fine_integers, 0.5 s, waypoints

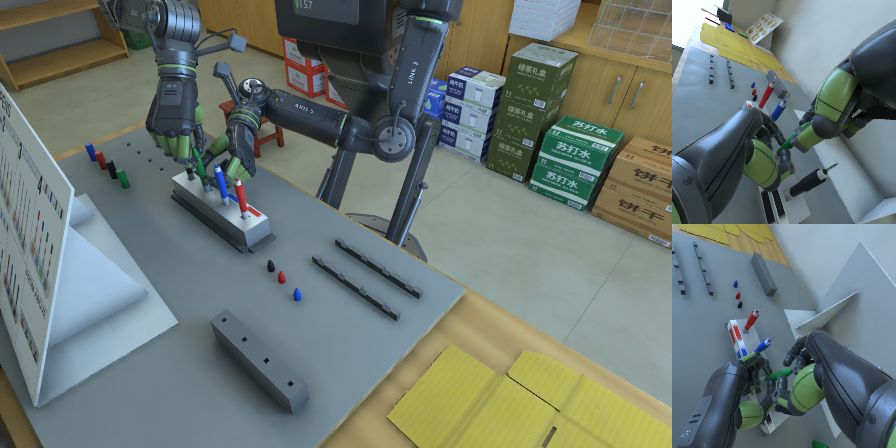R 507 -3 940, -5 -1 -100, 88 47 -4, 7, tips 17 32 107, 18 63 108, 7 44 70, -10 41 62, -22 40 55. L 510 -4 898, 88 -27 -39, -30 -96 0, 1, tips 18 -35 106, 19 -56 108, 6 -46 62, -10 -43 56, -22 -42 50. Base. Camera 917 565 1361, -62 -42 -66, -54 84 -3
50657,-339,94018,-15960,-26637,440,676,1726,3153,10651,1802,6252,10762,654,4405,6982,-1023,4094,6152,-2185,3986,5536,51015,-350,89769,24627,-3742,16319,91,1834,-3505,10630,1852,-5630,10788,617,-4562,6211,-1045,-4316,5560,-2238,-4187,5040,0,0,0

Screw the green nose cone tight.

50812,-212,94132,-2658,-30879,62,648,1733,3181,10650,1739,6168,10749,654,4377,7257,-1016,4028,6466,-2175,3980,5767,51025,-397,89735,24637,-3732,16296,6,2050,-4564,10070,2102,-4425,9987,618,-4518,6254,-1064,-4335,5553,-2204,-4187,5027,2,-18,-4
